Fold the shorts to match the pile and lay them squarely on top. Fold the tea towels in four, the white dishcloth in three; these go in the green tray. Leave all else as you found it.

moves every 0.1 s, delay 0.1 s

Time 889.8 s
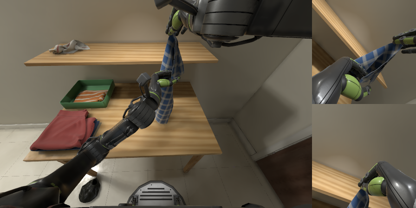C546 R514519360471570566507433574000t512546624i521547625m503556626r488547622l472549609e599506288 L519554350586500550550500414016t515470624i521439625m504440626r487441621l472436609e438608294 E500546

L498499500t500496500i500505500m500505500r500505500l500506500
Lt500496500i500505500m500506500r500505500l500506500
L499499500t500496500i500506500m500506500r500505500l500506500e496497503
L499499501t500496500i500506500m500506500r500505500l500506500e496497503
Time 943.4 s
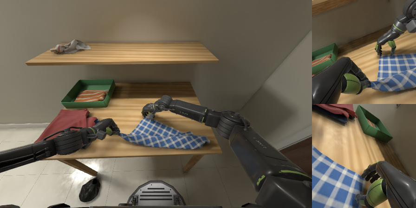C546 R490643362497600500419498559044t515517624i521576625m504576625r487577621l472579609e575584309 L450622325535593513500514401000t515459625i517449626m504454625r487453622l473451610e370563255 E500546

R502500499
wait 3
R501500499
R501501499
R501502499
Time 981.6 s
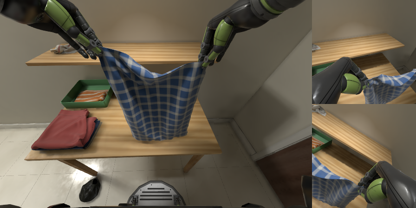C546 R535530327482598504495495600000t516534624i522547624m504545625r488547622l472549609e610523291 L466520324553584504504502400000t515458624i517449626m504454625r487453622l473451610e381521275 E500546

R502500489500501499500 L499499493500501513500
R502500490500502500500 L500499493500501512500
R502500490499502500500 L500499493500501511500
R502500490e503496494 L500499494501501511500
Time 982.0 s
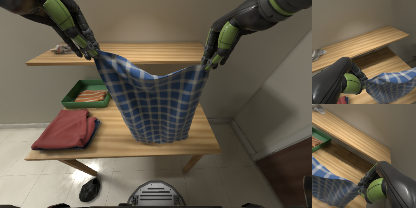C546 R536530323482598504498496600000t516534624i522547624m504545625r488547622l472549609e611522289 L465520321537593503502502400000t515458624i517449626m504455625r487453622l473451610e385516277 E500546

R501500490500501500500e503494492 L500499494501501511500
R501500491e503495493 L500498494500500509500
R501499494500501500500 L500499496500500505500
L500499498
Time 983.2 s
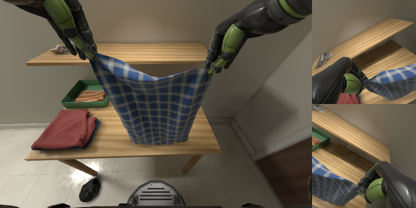C546 R536530319483598503500496600000t516534624i522547624m504545625r488547622l472549609e612520287 L464520319523597503501503400000t515458624i517449626m504455625r487453622l473451610e388512278 E500546

hold
hold
hold
hold
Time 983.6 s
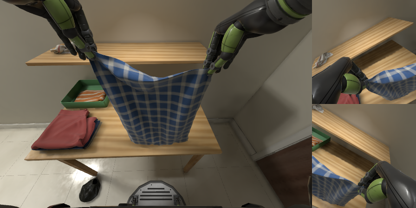C546 R536530319483598503500496600000t516534624i522547624m504545625r488547622l472549609e612520287 L464520319523597503501503400000t515458624i517449626m504455625r487453622l473451610e388512278 E500546

hold
hold
hold
hold
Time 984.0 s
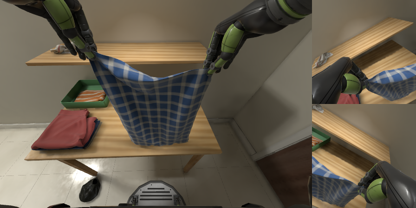C546 R536530319483598503500496600000t516534624i522547624m504545625r488547622l472549609e612520287 L464520319523597503501503400000t515458624i517449626m504455625r487453622l473451610e388512278 E500546

hold
hold
B498500500
B488500501
B473500501
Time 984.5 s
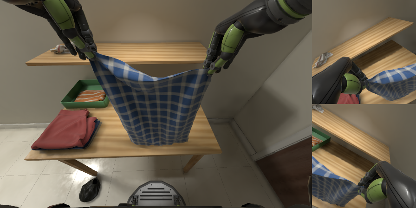C546 R536531319483598503500497600000t516534624i522547624m504545625r488547622l472549609e612520285 L464520319523597503501503400000t515458624i517449626m504455625r487453622l473451610e388512276 E500546

B461500502
Rt502523491 B456500502
B459500502
B470501502
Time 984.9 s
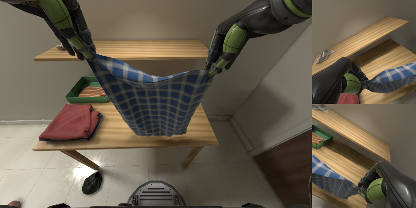C546 R536530318483598504500496600000t515534624i522547624m504545625r488547622l472549609e612519285 L464519318523597504501504400000t515458625i517449626m504455625r487453622l473451610e388512276 E500546

B487501501
hold
L500503511
R501500501
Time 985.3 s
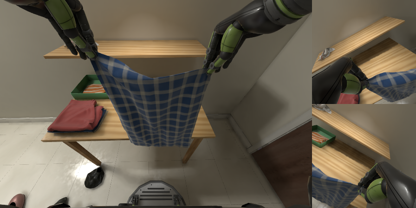C546 R536531321483598503500497600000t515534624i522547624m504545625r488547622l472549609e612520288 L464520320523597503501503400000t515458625i517449626m504455625r487453622l473451610e388512279 E500546

hold
hold
hold
hold
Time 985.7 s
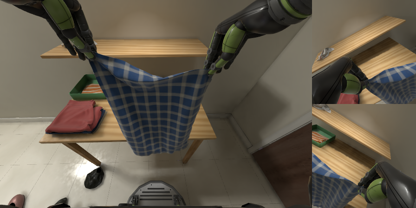C546 R536530319482598504500496600000t515534624i522547624m504545625r488547622l472549609e612520287 L464520319523597503501503400000t515458625i517449626m504455625r487453622l473451610e388512278 E500546

hold
hold
hold
hold
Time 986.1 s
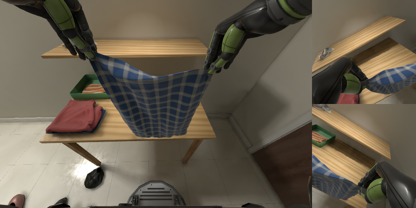C546 R536531319483598503500497600000t515534624i522547624m504545625r488547622l472549609e612520286 L464520319523597503501503400000t515458625i517449626m504455625r487453622l473451610e388512278 E500546

R502506496499500500500 L501505497
R505513496 L501513498499501501500
R505518498498501500500 L501518500498501502500
R504519500498501500500 L501519501498501501500
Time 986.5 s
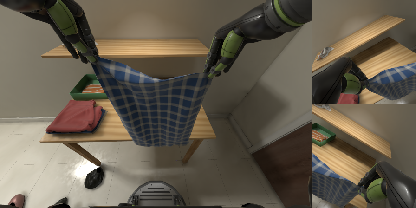C546 R538534319483598502500498600000t515534624i522547624m504545625r488547622l472549609e614523286 L464524319522598502500502400000t515458625i517449626m504455625r487453622l473451610e387514279 E500546

R503519502498500500500 L501519502
R501518503 L500518503499500500500
R500516506 L500516505
R500513507 L500513507
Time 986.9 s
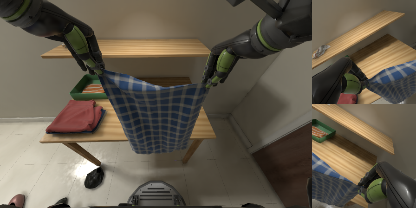C546 R538543320483598500501500600000t515534624i522547624m504545625r488547622l472549609e616528286 L464533320521598500499500400000t515458624i517449626m504455625r487453622l473451610e386518280 E500546

R500507505 L500507505
R500502501
hold
hold
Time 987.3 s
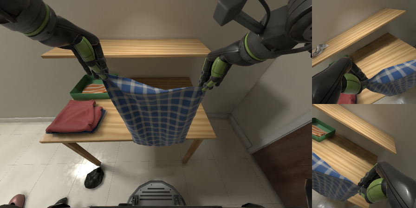C546 R538546322483598500500500600000t515534624i522547624m504545625r488547622l472549609e616529286 L465536322521598500499500400000t515458624i517449626m504455625r487453622l473451610e385519280 E500546

hold
hold
hold
L499500499
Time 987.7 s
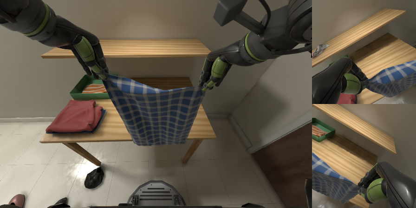C546 R538546322483598500501500600000t515534624i522547624m504545625r488547622l472549609e616529286 L464536322521598500499500400000t515458624i517449626m504455625r487453622l473451610e385519280 E500546

hold
hold
hold
hold
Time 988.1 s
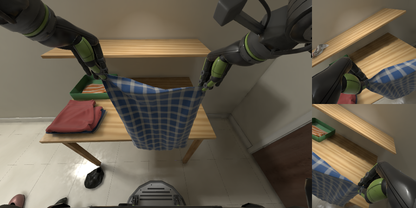C546 R538546322483598500501500600000t515534624i522547624m504545625r488547622l472549609e616529286 L464536322521598500499500400000t515458624i517449626m504455625r487453622l473451610e385519280 E500546

hold
hold
hold
hold
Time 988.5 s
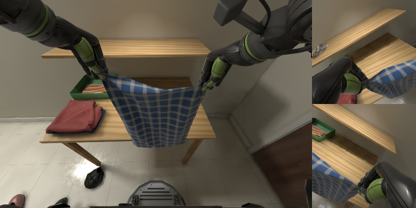C546 R538546322483598500501500600000t515534624i522547624m504545625r488547622l472549609e616529286 L464536322521598500499500400000t515458624i517449626m504455625r487453622l473451610e385519280 E500546

hold
hold
hold
hold
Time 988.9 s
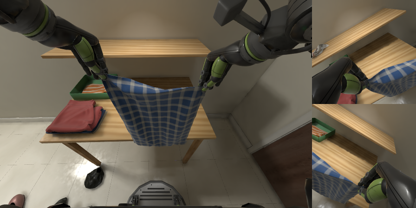C546 R538546322483598500501500600000t515534624i522547624m504545625r488547622l472549609e616529286 L464536322521598500499500400000t515458624i517449626m504455625r487453622l473451610e385519280 E500546

hold
hold
hold
hold
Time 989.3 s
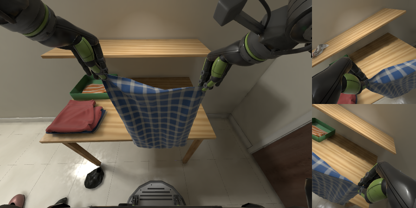C546 R538546322483598500501500600000t515534624i522547624m504545625r488547622l472549609e616529286 L464536322521598500499500400000t515458624i517449626m504455625r487453622l473451610e385519280 E500546

hold
hold
hold
hold
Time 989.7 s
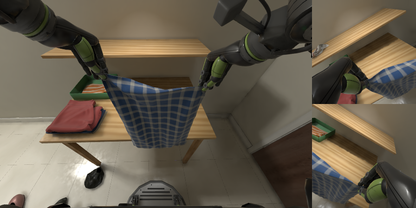C546 R538546322483598500501500600000t515534624i522547624m504545625r488547622l472549609e616529286 L464536322521598500499500400000t515458624i517449626m504455625r487453622l473451610e385519280 E500546

hold
hold
hold
hold
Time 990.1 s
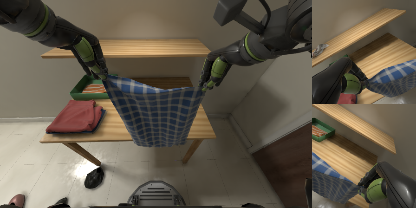C546 R538546322483598500501500600000t515534624i522547624m504545625r488547622l472549609e616529286 L464536322521598500499500400000t515458624i517449626m504455625r487453622l473451610e385519280 E500546

hold
hold
hold
hold
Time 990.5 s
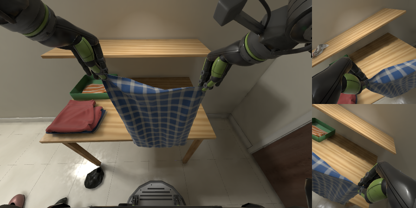C546 R538546322483598500501500600000t515534624i522547624m504545625r488547622l472549609e616529286 L464536322521598500499500400000t515458624i517449626m504455625r487453622l473451610e385519280 E500546

hold
hold
hold
R500499504 L500499505
R500499510501500500500 L500499511
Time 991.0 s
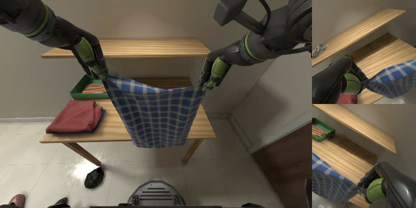C546 R538546322483598500501500600000t515534624i522547624m504545625r488547622l472549609e616529286 L464536322521598500499500400000t515458624i517449626m504455625r487453622l473451610e385519280 E500546

R500500514 L500499513
R500500514 L501500513501500500500
R500500513501500500500 L501500513e502499502
R500500512 L500499513501500500500
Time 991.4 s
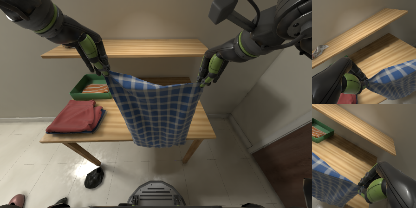C546 R539547329483598500500500600000t515534624i522547624m504545625r488547622l472549609e615530288 L464536329521598500499500400000t515458624i517449626m504455625r487453622l473451610e387519282 E500546

R500499513 L500499513
R500500515501501500500 L500501514501500500500
R500501516502501500500e499500502 L500501515502500500500
R499501516 L500501516
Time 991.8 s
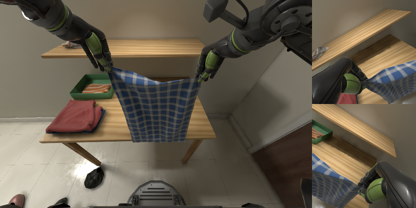C546 R539547335483599502501498600000t515534624i522547624m504545625r488547622l472549609e614531290 L464536336521598501499502400000t515458625i517449626m504455625r487453622l473451610e388520284 E500546

R500501516 L500501517
R500502517501500500500 L500502517501500500500
R500502518502500501500 L500502517502500500500
R500502517502500500500 L501503517502500500500
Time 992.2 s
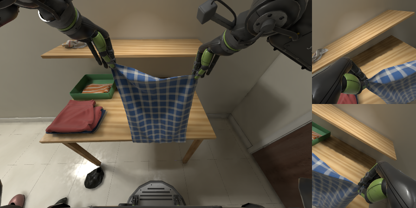C546 R539548343483598503501497600000t515534624i522547624m504545625r488547622l472549609e612532292 L464538344521598503499503400000t515458625i517449626m504455625r487453622l473451610e390521287 E500546

R500503517503500500500 L501504517503500500500
R500505517503500500500 L500505517503500500500
R501506517503500500500 L500506517503500500500
R500507517503500500500 L500507517
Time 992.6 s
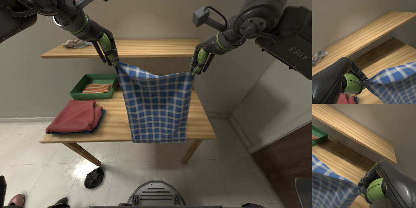C546 R539551352483598507501493600000t515534624i522547624m504546625r488547622l472549609e611534294 L464540352521598506499507400000t515458625i517449626m504455625r487453622l473451610e391523290 E500546

R500507517 L500507516502500500500
R500507515502500500500 L500507515503500500500
R500507513503500500500 L500508514503500500500
R500508512503500501500 L500508512503500500500
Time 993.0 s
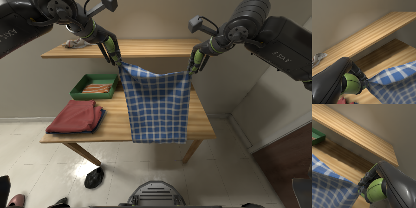C546 R539554359483598510501490600000t515534624i522547624m504546625r488547622l472549609e610536296 L464544360521597509499510400000t515458625i517449626m504455625r487453622l473451610e393525292 E500546

R500509512503500500500 L500509511503500500500
R500509511503500500500 L500508511503500499500e501503502
R500509510503500500500 L500509510503499500500
R500509509503500500500 L500509509503499500500
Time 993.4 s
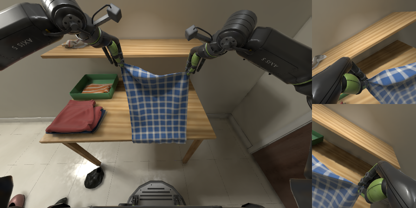C546 R539559365483598514501486599000t515534624i522547624m504546625r488547622l472549609e609539297 L464548366521597513499514401000t515458625i517449626m504455625r487453622l473451610e393527293 E500546

R500509509503500500500 L501509508503500500500
R500510508503501500500 L500509508503500500500
R500510508 L500510508
R500508506502500500500 L500510506502500500500
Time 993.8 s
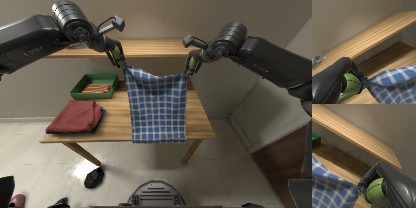C546 R539563370483597518501482598000t515534624i522547624m504546625r488547622l472549609e609542297 L465553370521596517499517402000t515459625i517449626m504455625r487453622l473451610e393529295 E500546

R500505503 L500505503
hold
hold
hold
